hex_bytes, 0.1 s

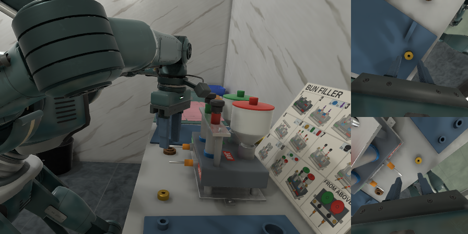R -3 199 527, 0 100 0, -48 0 -88, 43. L -31 266 907, -1 100 2, -97 0 -23, 43. Base. Camera 330, 1 26 97, 100 -5 0

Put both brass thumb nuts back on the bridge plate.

8008918E08068035839BC8008008008008008009B7800800800
